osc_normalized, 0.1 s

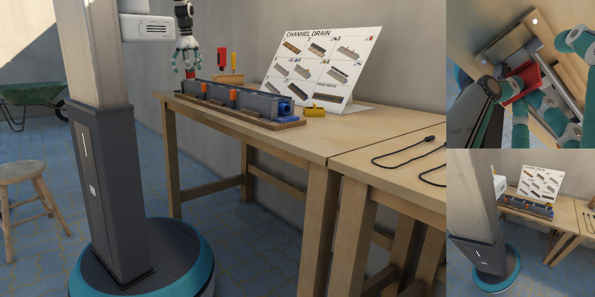R 419 163 985, 7 0 -100, -21 -98 -1, 6, tips 0 -8 147, 60 -20 147, 7 9 147, -7 10 147, -60 -20 147. Base. Camera -463 -1005 1100, 64 69 -34, 73 -69 -1

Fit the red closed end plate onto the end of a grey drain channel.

[-0.002, -0.001, -0.013, 0.000, 0.000, 0.000, 1.00, 0.000, 0.000, 0.000, 0.000, 0.000, 0.000, 0.000, 0.000, 0.000, 0.000, 0.000, 0.000, 0.000, 0.000, 0.000, 0.000, 0.000, 0.000]
